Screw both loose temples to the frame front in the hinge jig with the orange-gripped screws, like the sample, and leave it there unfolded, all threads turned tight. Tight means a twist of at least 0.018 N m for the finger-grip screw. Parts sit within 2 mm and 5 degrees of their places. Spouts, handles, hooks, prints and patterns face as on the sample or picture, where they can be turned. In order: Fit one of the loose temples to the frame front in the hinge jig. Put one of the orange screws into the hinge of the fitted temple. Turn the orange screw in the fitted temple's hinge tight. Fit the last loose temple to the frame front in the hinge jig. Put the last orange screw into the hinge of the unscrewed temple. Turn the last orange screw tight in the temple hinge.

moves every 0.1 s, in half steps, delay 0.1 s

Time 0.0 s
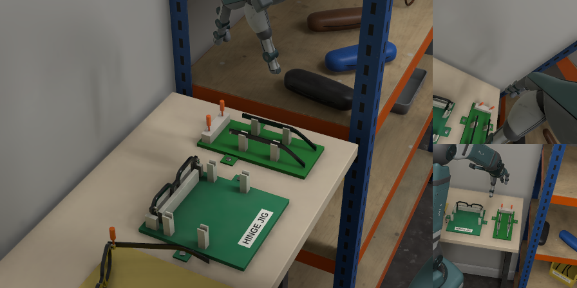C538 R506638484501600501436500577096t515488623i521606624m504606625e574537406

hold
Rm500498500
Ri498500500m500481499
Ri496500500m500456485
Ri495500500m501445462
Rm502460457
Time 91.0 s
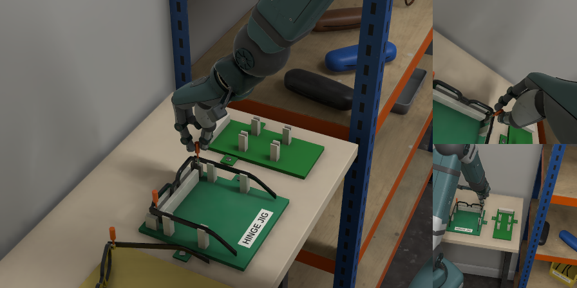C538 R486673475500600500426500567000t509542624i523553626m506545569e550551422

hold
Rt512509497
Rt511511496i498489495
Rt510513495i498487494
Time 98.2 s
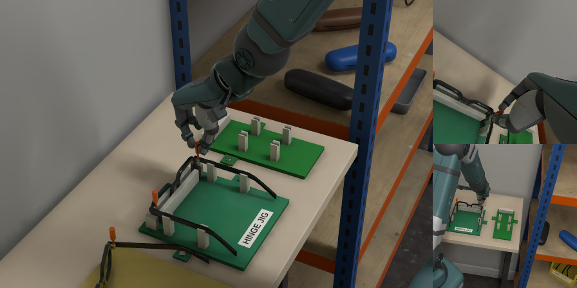C538 R486674475500600500426500567003t515534624i517560625m506545569e550551422

Rt490504500i508497500
Rt494506500i505495500
Rt502509499i500492498
Rt509513498i496487497
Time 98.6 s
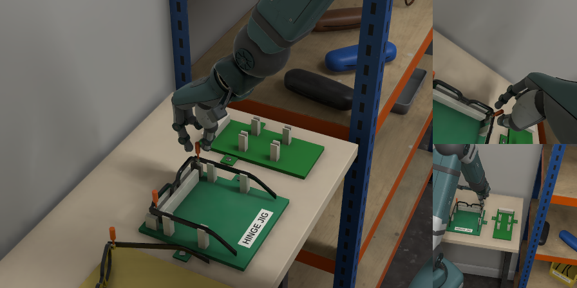C538 R486674475500600500426500567000t507540624i525555625m506545569e550551422

Rt511514497i495486496
Rt511508498i496490497
Rt512509497
hold
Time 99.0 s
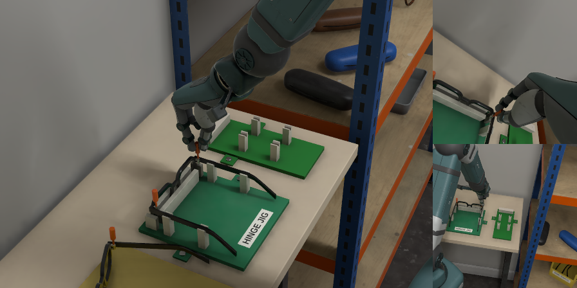C538 R486673474500600500426500567000t510540625i521554626m506545569e550551422

Rt511513495i499489495
Ri498488494
Rt510515494i499487494
Rt509516494i499486494
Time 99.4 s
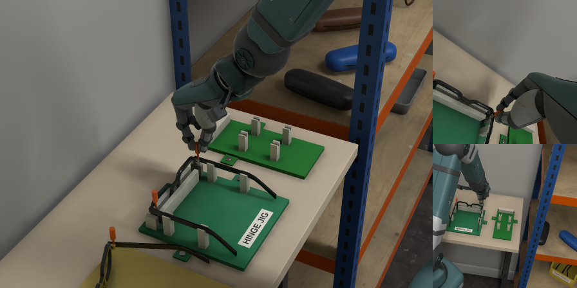C538 R486674474500600500426500567000t513539624i518555626m506545569e550551422

hold
Ri501485494
Rt502499499i500501500
Rt500496499i500504500
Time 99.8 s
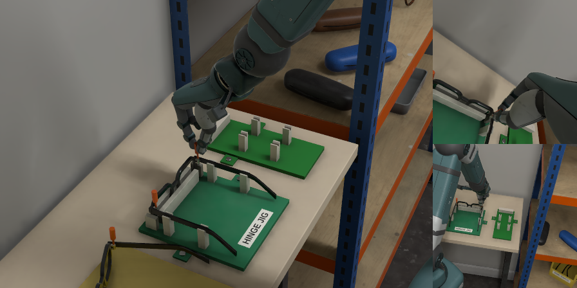C538 R486674475500600500426500567000t517538625i516556626m507545569e550551422

Ri499504500
Rt496497500i502503500
Rt492500500i506500500
Rt490503500i509498500
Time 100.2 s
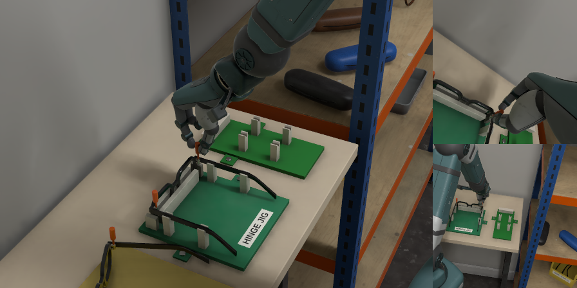C538 R486674475500600500426500567003t513534624i518560626m506545569e550551422

Rt492505500i507496500
Rt499507500i502494499
Rt506511498i497489497
Rt511514497i495486496
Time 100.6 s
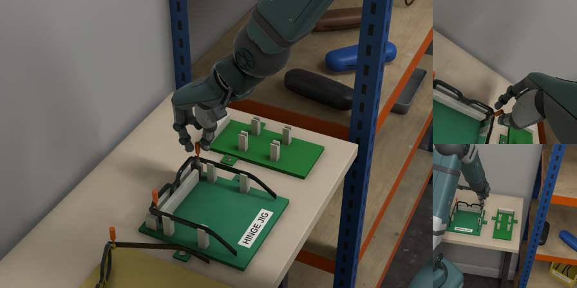C538 R486674475500600500426500567000t508541624i524553625m506545569e550551422

Rt513509498i497490497
Ri497491497
Rt512510497
Rt511511496i498489495
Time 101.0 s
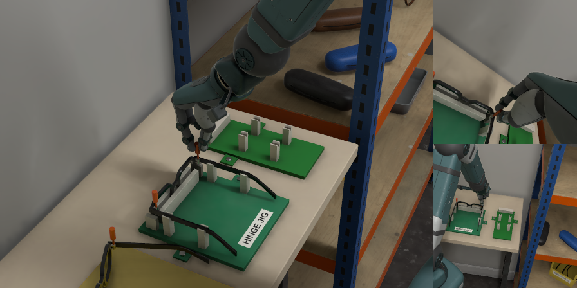C538 R486673475500600500426500567000t511540625i520554626m506545569e550551422

Rt511513495
Rt510515494i499487494
Ri499486494
Rt509516494
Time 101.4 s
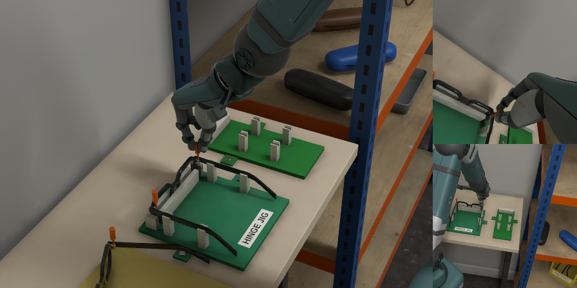C538 R486674475500600500426500567000t513539624i518555626m506545569e550551422

Ri501485494
Rt503500500i499501500
Rt501497499i498503500
Rt501495499i499504499
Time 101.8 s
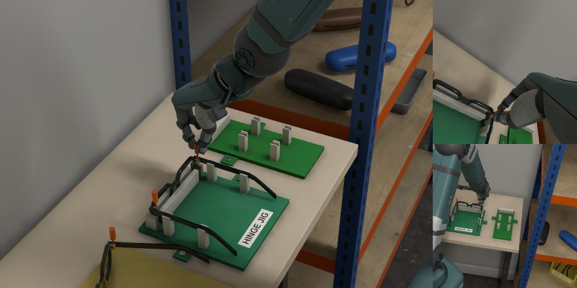C538 R486674475500600500426500567000t516537625i516558626m507545569e550551422

Rt499497499i501503499
Rt495499500i505502500
Rt491502500i508499500
Rt491504500i508496500
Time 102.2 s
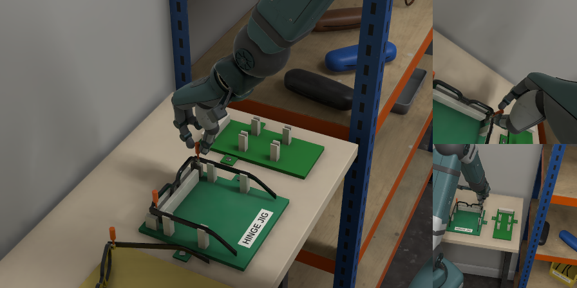C538 R486674474500600500426500567002t511535624i521560625m506545569e550551422

Rt495506500i504494500
Rt503509499i499491499
Rt509513497i495487496
Rt511513497i495486495
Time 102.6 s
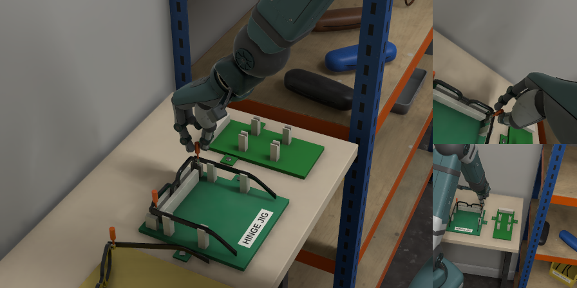C538 R486674475500600500426500567000t509542624i523553625m506545569e550551422

Rt512508498i497491497
Rt512509498
Rt512511496i498490496
Rt511512496i498488495
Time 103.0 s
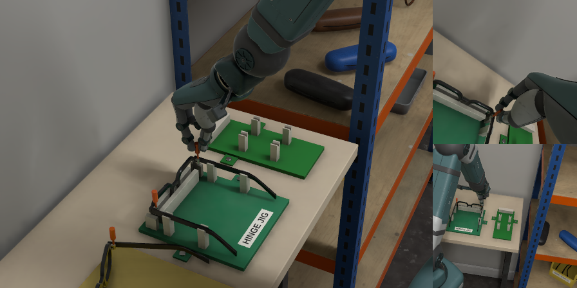C538 R486673475500600500426500567000t511540624i521554626m506545569e550551422

Rt510513494i498487494
Rt509515494
Rt509516494i500486494
hold
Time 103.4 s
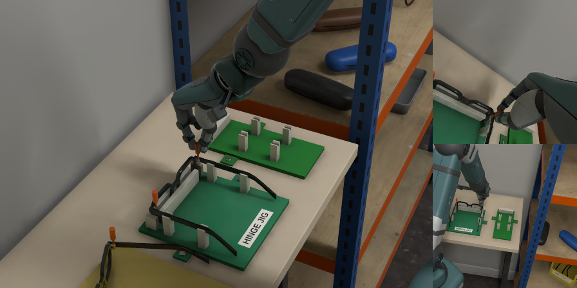C538 R486674475500600500426500567000t514539624i517555626m506545569e550551422

Ri502485494
Rt501499499i499502500
Rt500496499i499505500
hold
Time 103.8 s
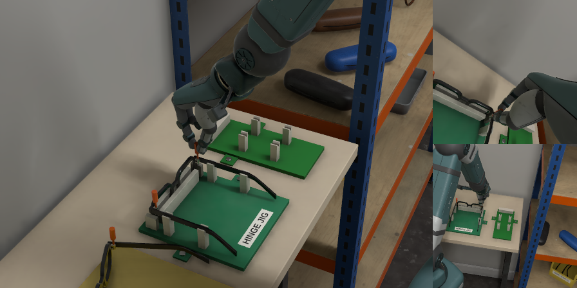C538 R486674475500600500426500567000t517537624i516558626m507545569e550551422

Rt496498500i503502500
Rt492500500i507500500
Rt490503500i508497500
Rt493505500i506496500
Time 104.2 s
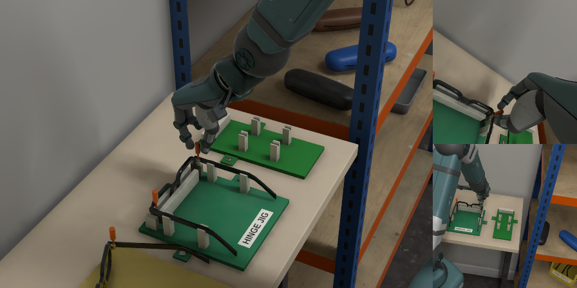C538 R486674475500600500426500567001t509536624i522559626m506545569e550551422

Rt500508500i501493499
Rt508512498i497488497
Rt511514497i495485495
Rt512508498i496490497
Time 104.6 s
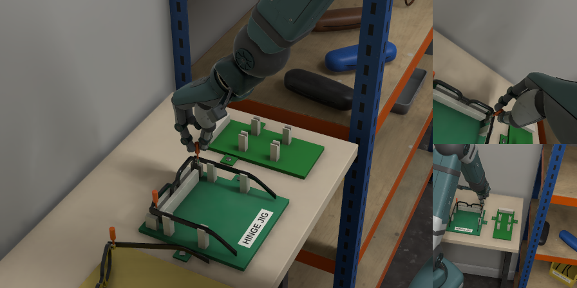C538 R486674475500600500426500567000t509542624i523553625m506545569e550551422

Rt512509498
Rt512510497i498491496
Rt511512496i499489495
Rt510513495i498487495
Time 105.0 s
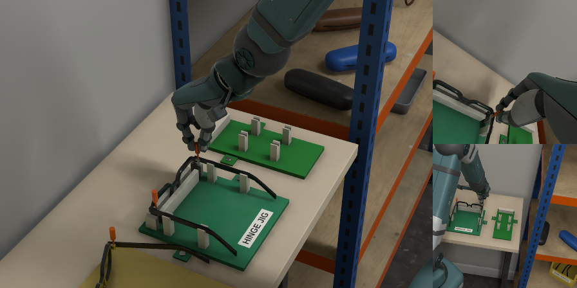C538 R486673475500600500426500567000t511540625i520555626m506545569e550551422

Rt510515494i499486494
Rt509515494
hold
Rt505517493i501484494
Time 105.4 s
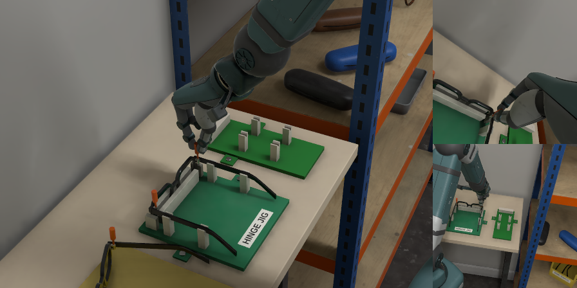C538 R486674475500600500426500567000t517539625i517556626m506545569e550551422

Rt500499499i499500499
Rt500496500i499503500
Rt500495500i500504500
Rt498497500i502503500
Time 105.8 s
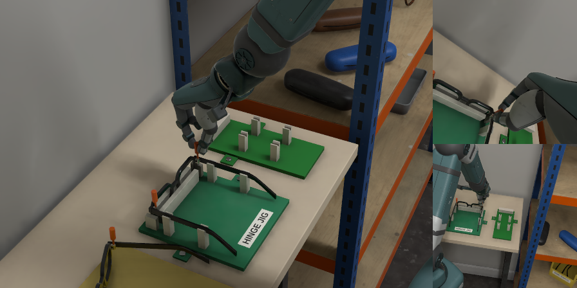C538 R486674475500600500426500567001t517536624i516559626m507545569e550551422

Rt494500500i506501500
Rt490503500i508498500
Rt491505500i508496500
Rt497506499i503494499
